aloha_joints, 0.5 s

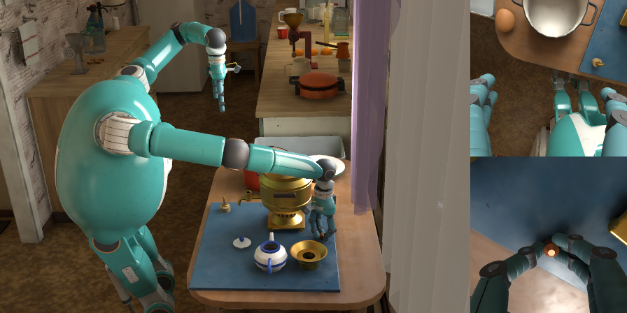R joints 86 33 -97 33 -72 68 79, 622 -255 29, -1 0 -100, -45 89 0, 8, tips 0 -13 145, 12 12 146, -12 13 147. L joints 107 79 -68 124 -65 95 -19, 348 205 351, 1 0 -100, 0 -100 0, 126, tips 0 75 145, 12 -74 147, -12 -74 147. Torso joints 473. Camera 232 -1825 1085, 7 90 -43, 99 -10 -6
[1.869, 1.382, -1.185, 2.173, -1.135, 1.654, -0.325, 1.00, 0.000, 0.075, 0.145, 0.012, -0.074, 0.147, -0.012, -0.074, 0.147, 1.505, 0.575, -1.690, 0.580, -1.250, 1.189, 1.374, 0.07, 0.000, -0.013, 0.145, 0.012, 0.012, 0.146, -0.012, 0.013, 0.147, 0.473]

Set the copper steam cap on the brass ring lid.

[1.869, 1.382, -1.186, 2.173, -1.135, 1.654, -0.325, 1.00, 0.000, 0.075, 0.145, 0.012, -0.074, 0.147, -0.012, -0.074, 0.147, 1.580, 0.622, -1.669, 0.544, -1.231, 1.294, 1.311, 0.00, 0.000, -0.003, 0.142, 0.012, 0.005, 0.144, -0.012, 0.004, 0.143, 0.473]
